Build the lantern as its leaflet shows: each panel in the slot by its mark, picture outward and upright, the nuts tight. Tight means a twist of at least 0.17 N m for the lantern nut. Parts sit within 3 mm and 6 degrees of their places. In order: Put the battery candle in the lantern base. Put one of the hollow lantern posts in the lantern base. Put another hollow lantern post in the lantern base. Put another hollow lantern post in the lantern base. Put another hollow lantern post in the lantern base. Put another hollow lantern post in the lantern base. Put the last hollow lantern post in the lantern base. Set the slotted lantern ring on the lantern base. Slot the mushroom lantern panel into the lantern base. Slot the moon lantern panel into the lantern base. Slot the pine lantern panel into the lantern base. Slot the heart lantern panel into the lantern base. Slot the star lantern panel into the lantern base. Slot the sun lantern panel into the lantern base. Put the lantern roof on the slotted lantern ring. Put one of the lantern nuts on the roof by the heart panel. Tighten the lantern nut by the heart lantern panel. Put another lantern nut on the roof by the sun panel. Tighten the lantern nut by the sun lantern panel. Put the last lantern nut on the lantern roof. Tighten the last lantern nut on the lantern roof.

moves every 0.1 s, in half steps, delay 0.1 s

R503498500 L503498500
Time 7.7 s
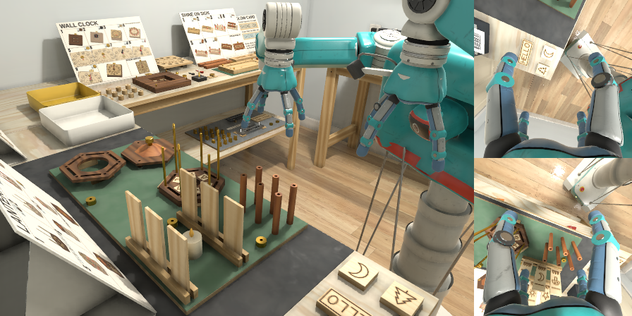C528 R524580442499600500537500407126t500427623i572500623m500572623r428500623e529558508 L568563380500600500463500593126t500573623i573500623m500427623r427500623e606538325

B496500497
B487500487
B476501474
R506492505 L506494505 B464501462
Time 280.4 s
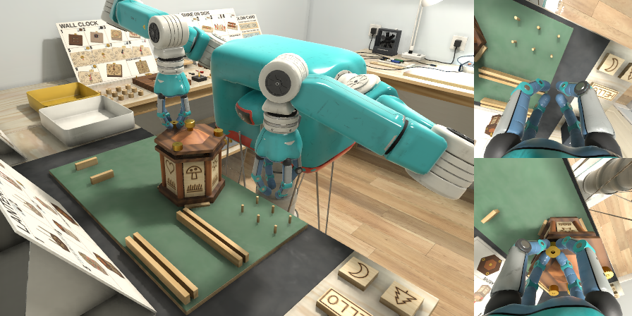C528 R464589455499600500569500428017t500485623i515500623m500515623r485500623e424532515 L522596395500600500594500534017t500515623i515500623m500485623r485500623e586569376

R501496502500618500500i495500498
R501496502500618500500i494500497r506500497e517468507
R501496502500618500500i495500498m500496498
R501496502498618501500i494500498m500495498
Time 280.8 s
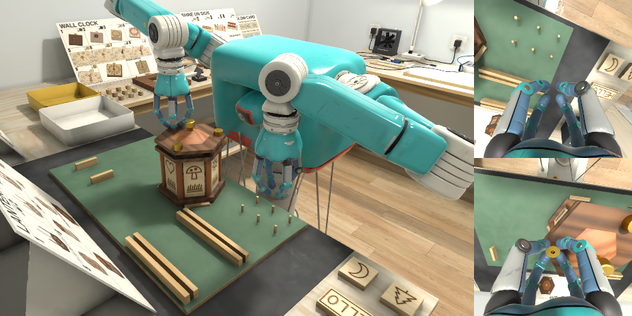C528 R464589455500600500489500401018t500485623i515500623m500515623r485500623e427525517 L521596395500600500594500534017t500515623i515500623m500485623r485500623e586569376

R501496502500618500500e522468507
R501496502500618500500t500504498i494499497r507499497
R501496502501618502500t500503498r506499497
R501496502501618502500m500496498e528466505
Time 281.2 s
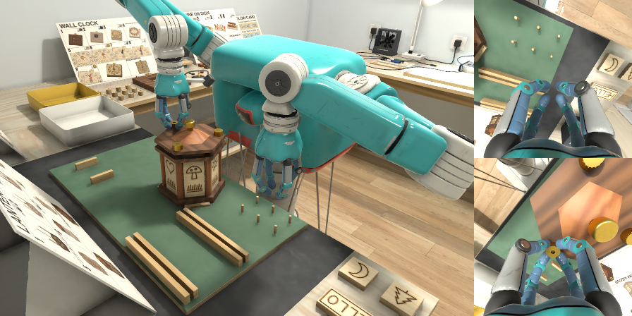C528 R464589455500600500417500445017t500485623i515500623m500515623r485500623e432519518 L522596395500600500594500534017t500515623i515500623m500485623r485500623e586569376

R501496502500618500500t500504498i494499497m500495497r507499497
R501496502498618501500t500504499m500495498r506499498
R501496502500616503500t500503499i495499498m500496498r506499498e537466503
R501496502501608502500i494499497r506499497
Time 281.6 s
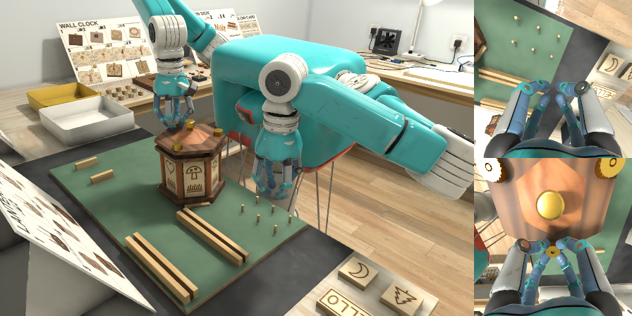C528 R464589455500600500404500529017t500484623i515500623m500515622r485500623e439512519 L521596395500600500594500534017t500515623i515500623m500485623r485500623e586569376

R500496500500568500500t500504498i493499497m500495498r507499497
R498496501500526500500i494499497r506499497
Rt500503499i495499498r506499498
Ri495499497m500496498r507499497
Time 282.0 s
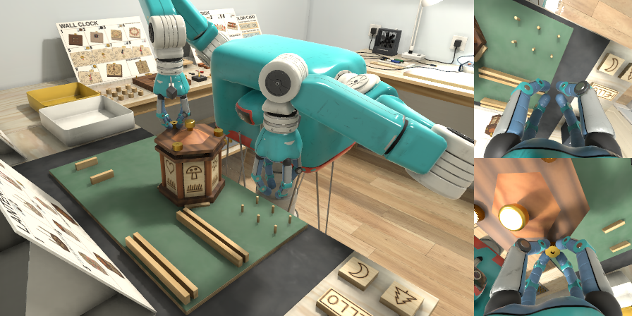C528 R464589455500600501418500557017t500484623i515500623m500515622r485500623e442510519 L522596395500600500594500534017t500515623i515500623m500485623r485500623e586569376

R501496502498498501500i496499499r505499498
R501496502498494501500t500501499i498500499m500499499r502500499
R500496500500486500500t500499500i501500500m500501500r499500500
R500496500500468500500t500498500i502500500m500502500r498500500
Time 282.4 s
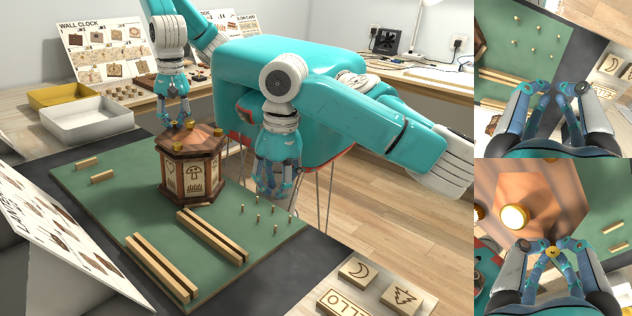C528 R464589455500600500415500553019t500484623i516500623m500516622r484500624e441510519 L522596395500600500594500534017t500515623i515500623m500485623r485500623e586569376

R501496502500448500500t500497500i503500500m500503500r497500500e487512499
R501498502500420500500
R501498502500396500500r498500500e470528496
R501496502500384500500i502500500m500502500r498500499
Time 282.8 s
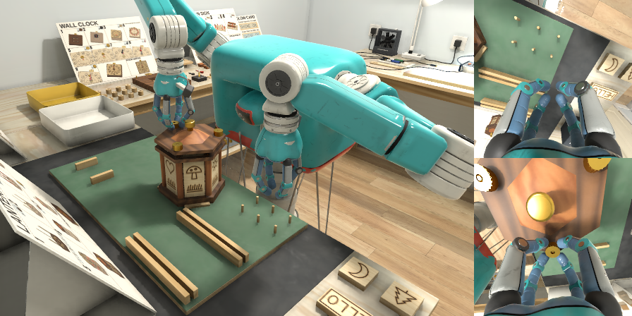C528 R464589455499600500400499499024t500481623i518500623m500518622r481500624e436514518 L521596395500600500594500534017t500515623i515500623m500485623r485500623e586569376

R501496502502382499500e470530496
R501496502502382499500t500499500m500501501r499500500
R501496502499382498500
R501498502499382498500e478530496
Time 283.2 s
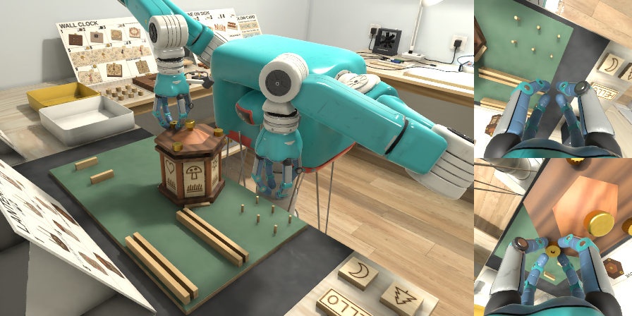C528 R464589456499600500437499422027t500480623i520500623m500520623r480500623e430522518 L522596395500600500594500534017t500515623i515500623m500485623r485500623e586569376

R501496502500382500500
R503496500500382500500
R503496500500382500500e483530493
R500498500500382500500
